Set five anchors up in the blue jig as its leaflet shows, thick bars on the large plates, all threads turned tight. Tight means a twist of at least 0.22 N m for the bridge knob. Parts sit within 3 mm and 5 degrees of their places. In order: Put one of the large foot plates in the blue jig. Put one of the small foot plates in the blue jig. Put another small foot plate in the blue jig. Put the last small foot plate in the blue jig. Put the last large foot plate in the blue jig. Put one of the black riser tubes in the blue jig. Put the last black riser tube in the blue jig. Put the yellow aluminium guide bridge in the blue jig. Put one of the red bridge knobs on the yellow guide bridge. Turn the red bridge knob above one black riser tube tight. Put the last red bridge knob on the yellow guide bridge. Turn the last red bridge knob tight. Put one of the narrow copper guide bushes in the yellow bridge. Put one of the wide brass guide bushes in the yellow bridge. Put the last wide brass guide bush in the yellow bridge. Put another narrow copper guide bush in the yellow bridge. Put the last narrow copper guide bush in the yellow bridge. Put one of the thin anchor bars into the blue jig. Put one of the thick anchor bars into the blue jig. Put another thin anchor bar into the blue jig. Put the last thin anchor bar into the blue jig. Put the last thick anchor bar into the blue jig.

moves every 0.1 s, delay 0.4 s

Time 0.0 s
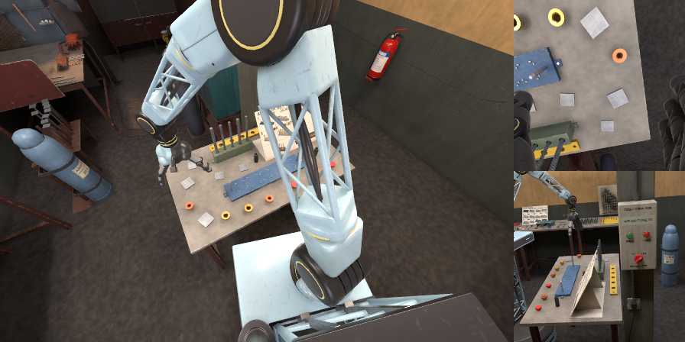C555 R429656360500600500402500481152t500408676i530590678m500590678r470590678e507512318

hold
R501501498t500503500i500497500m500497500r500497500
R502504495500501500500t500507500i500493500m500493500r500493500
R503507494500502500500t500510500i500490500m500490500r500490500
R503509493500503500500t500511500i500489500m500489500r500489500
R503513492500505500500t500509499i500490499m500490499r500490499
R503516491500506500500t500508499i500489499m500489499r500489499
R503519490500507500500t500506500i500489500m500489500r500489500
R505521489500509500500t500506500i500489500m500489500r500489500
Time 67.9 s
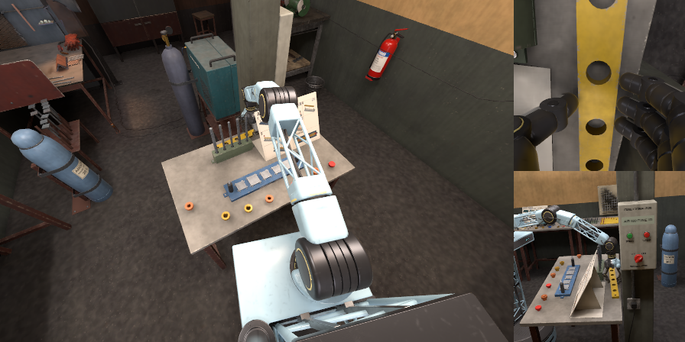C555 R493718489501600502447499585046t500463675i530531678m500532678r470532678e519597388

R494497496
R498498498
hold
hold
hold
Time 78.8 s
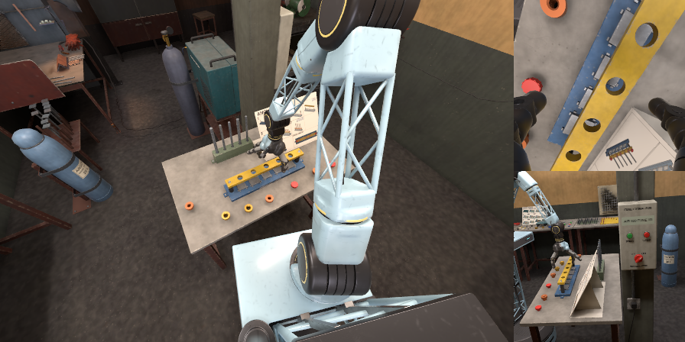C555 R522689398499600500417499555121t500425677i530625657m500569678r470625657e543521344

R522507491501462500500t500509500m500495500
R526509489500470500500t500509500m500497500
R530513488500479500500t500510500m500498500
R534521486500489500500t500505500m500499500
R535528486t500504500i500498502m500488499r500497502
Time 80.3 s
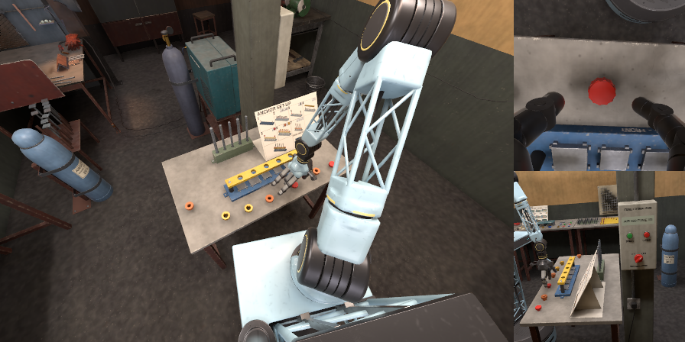C555 R555711384500600500412500453081t500446676i530624657m500550678r470624657e570532353

R499505499t500503500m500496500
R498510498t500507500m500493500
R499514498t500510500m500490500
R500515499t500512500m500489500
R500514500t500512500m500488500
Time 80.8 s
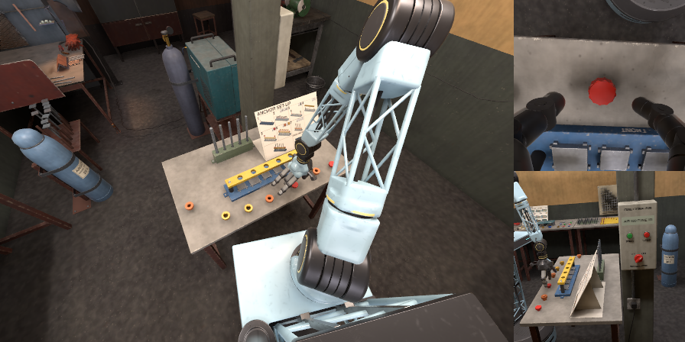C555 R555712384500600500411500454080t500447676i530624658m500550678r470624657e569532353

R500511500t500512500m500488500
R500505500t500512500m500488500
Rt500512500m500488500
R500500500t500512500m500494500
Rt500507498i500499501m500490497r500498502
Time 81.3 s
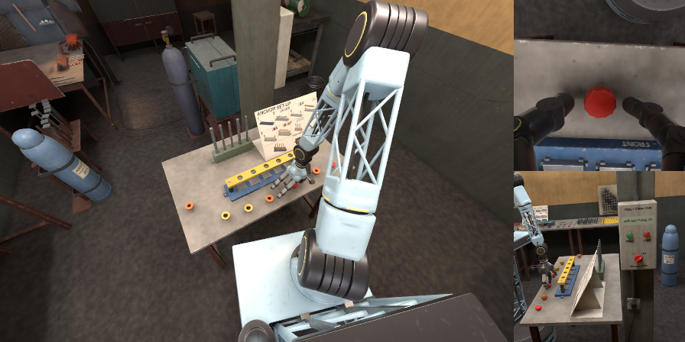C555 R555719384500600500412500453057t500458676i530624658m500538678r470624657e565537359

Rt500515494i500496503m500475490r500493506
Rt500524490i500493506m500460481
R500498500t500526489i500492507m500460480r500492506
R500488501500498500500t500527489i500492506m500459480r500492506
R501475504500496500500i500492506r500492506
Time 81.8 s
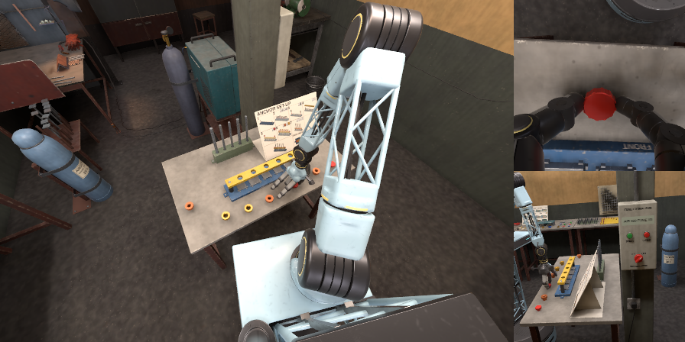C555 R555720384500600500411500454033t500471676i530624658m500527678r470624658e564538360

R503462513500491500500i500493505r500492505e525477471
R504455522499486500500r500492505e524476468
R504454532499482500500t500526490r500492505e527482471
R505457539500479501500i500501499r500492505e530491477
R508465547500477501500r500492505
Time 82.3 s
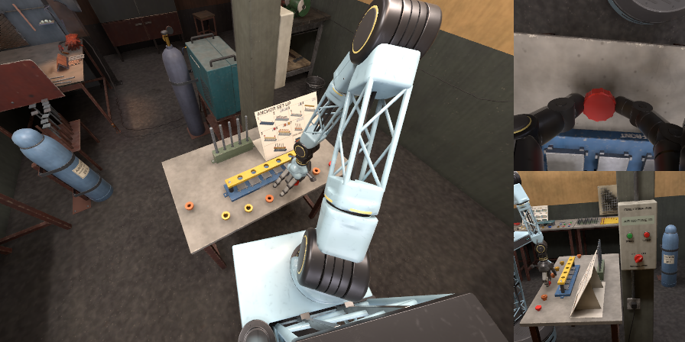C555 R555715384500600500413500451030t500472675i530611668m500526678r470613666e568534356

R509473553500477501500
R508481555500480500500
R508487551500483500500
R506496539500488500500
R504502527501494500500
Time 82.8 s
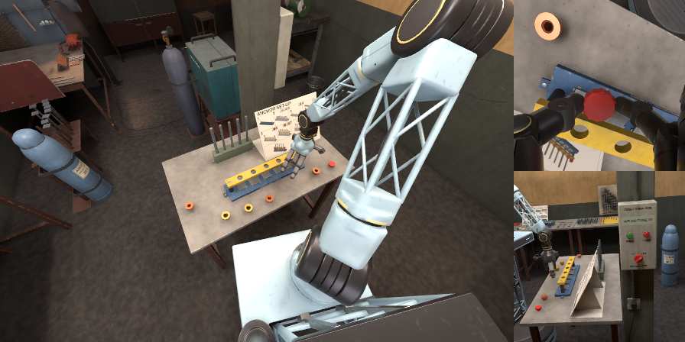C555 R558691405500600500438500421030t500472675i530604673m500526678r470600674e581527343

R502503513501497500500
R500501504501499500500
hold
hold
R501501498
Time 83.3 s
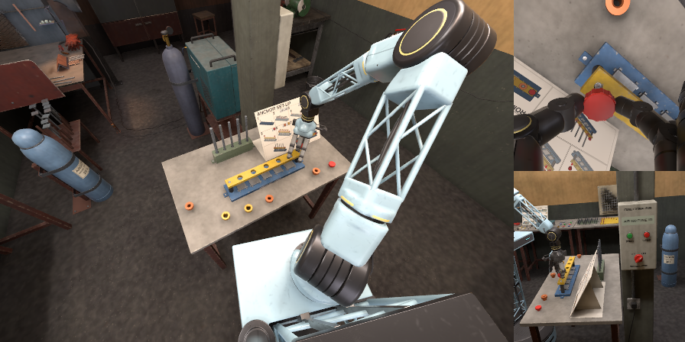C555 R561687426500600499458499409030t500472675i530603674m500526678r470598676e590536349

R503503497
R503505497
R502507497
R501506498
R500505499
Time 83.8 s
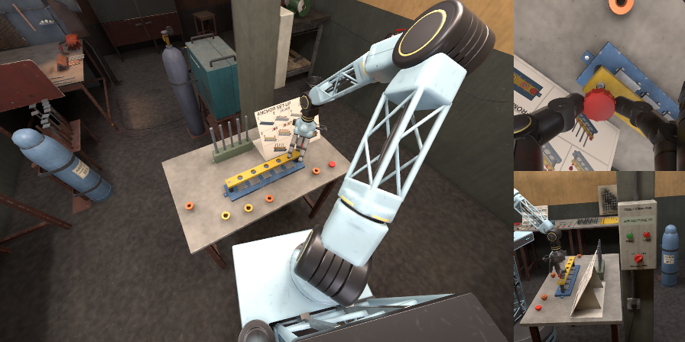C555 R562688426500600500458500409030t500472675i530603674m500526678r470598676e590537350

R500506500
R500507500
R500504500
hold
hold
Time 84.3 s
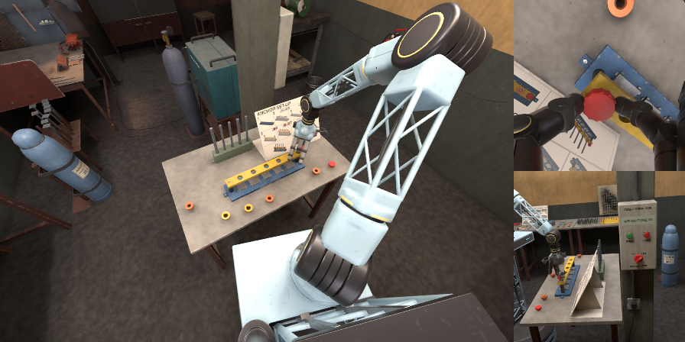C555 R563691425500600500458500409030t500472675i530603674m500526678r470598676e591538350

R500500500500521500500
R499502499500542500500
R499502499500550500500
R499502499500551500500
R499502499499552500500
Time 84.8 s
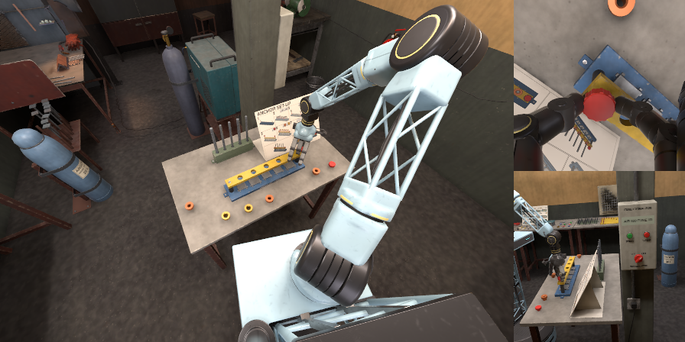C555 R563693425500600500455500411030t500472675i530603674m500525677r470598676e591539351

R498502499499552500500
R498502499499553499500
R498503498499553499500
R498503499499553500500
R498503499500553500500
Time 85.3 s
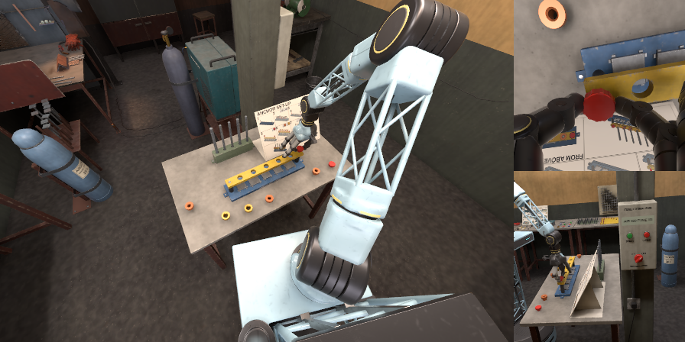C555 R563693425500600500403500474030t500472675i530603674m500525677r470598676e578535353

R498503499500553500500
R497503499499554500500
R497504499499556500500
R497504499499556500500
R497504499499555500500
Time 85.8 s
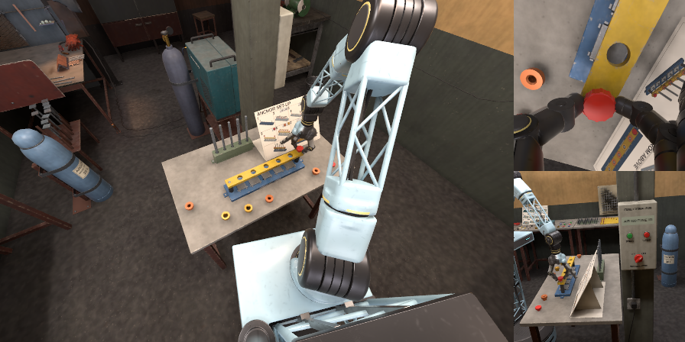C555 R562693426500600501433499574030t500472675i530603674m500525677r470598676e563532355

R497504499499554500500
R497504500499553500500
R498504500499553500500
R498505500499553499500
R498505500499553499500
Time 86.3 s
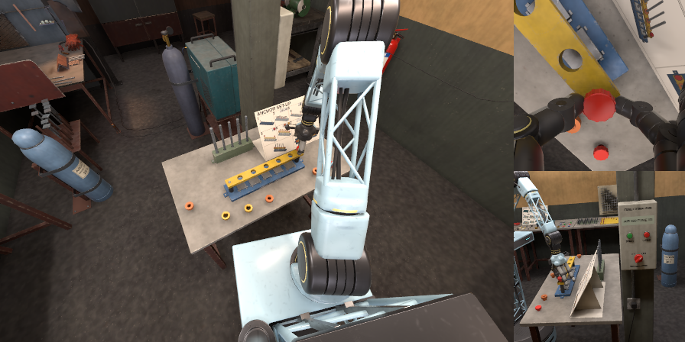C555 R562692426500600501530500595030t500472675i530603674m500525677r470598676e549532357

R498505500499553500500
R498505500500552500500
R498505499500551500500
R498505499499550500500
R499505499499550500500
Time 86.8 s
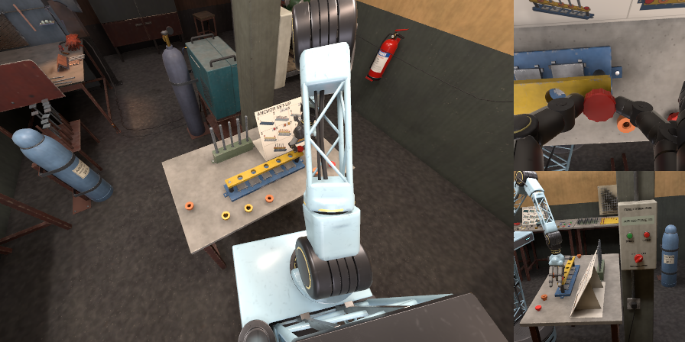C555 R563692426500600500596500527030t500472675i530603674m500525677r470598676e534534359

R499505499499550500500
R499506499499549500500
R499506499499541500500
R499505499500523500500
hold
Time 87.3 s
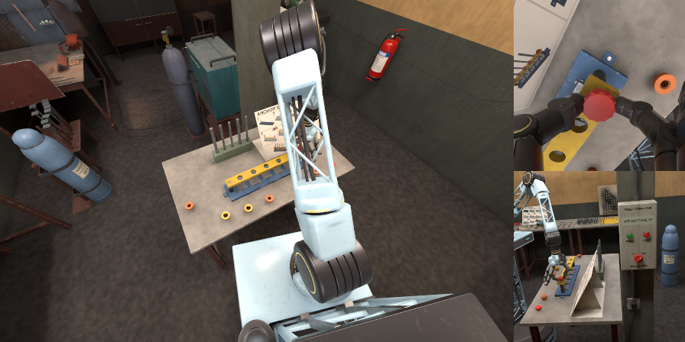C555 R563692426500600500577500437030t500472675i530603674m500525677r470598676e520539360

hold
Rt500522492m500465485r500501499
Rt500510497i500502499m500484495r500500499
R499504499t500499500i500501500m500499500r500501500
R499504499499496500500m500501500r500500501
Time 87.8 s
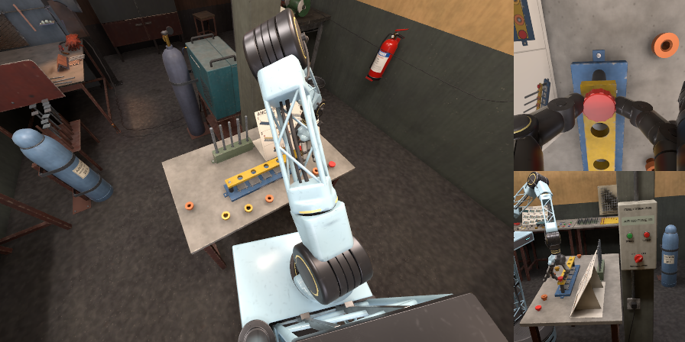C555 R563692426500600501539501408030t500472675i530603674m500525677r470598676e512543361

R499504499500479500500t500499500r500500501
R499503499500461500500i500499500
R500500499500453500500t500498500i500502499m500502500r500502498
R500500500500450500500t500495500i500507496m500505500r500508495
R499500500500450501500t500494500i500514490m500506500r500515490
R500499500501450501500t500496500i500514490r500518488
